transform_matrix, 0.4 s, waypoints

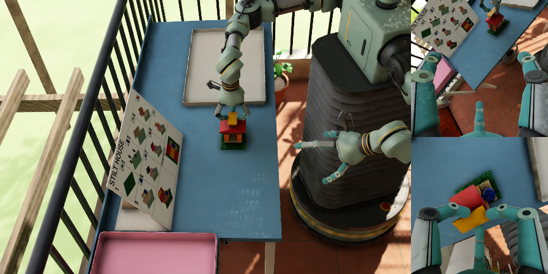R 547 0 119, -1 0 -100, -98 -21 1, 32, tips 0 -27 133, 19 10 131, -21 13 133. L 386 368 278, 57 -51 -64, -68 -73 -2, 142, tips 0 82 147, 71 -41 147, -71 -41 147. Base. Camera 805 1111 1332, -9 -65 -76, -97 23 -9
right matrix: 0.213 -0.977 -0.009 0.547 -0.977 -0.213 -0.002 0.000 0.000 0.009 -1.000 0.119; gripper: 0.032; thumb: 0.000 -0.027 0.133; index: 0.019 0.010 0.131; middle: -0.021 0.013 0.133
left matrix: 0.460 -0.679 0.572 0.386 -0.447 -0.733 -0.512 0.368 0.767 -0.020 -0.641 0.278; gripper: 0.142; thumb: 0.000 0.082 0.147; index: 0.071 -0.041 0.147; middle: -0.071 -0.041 0.147
base: 0.000 0.000 0.000

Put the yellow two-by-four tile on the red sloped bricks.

right matrix: 0.212 -0.977 0.001 0.548 -0.977 -0.212 0.005 0.002 -0.005 -0.002 -1.000 0.108; gripper: 0.018; thumb: 0.000 -0.024 0.131; index: 0.019 0.011 0.132; middle: -0.019 0.009 0.131
left matrix: 0.459 -0.680 0.572 0.386 -0.447 -0.733 -0.512 0.367 0.767 -0.020 -0.641 0.278
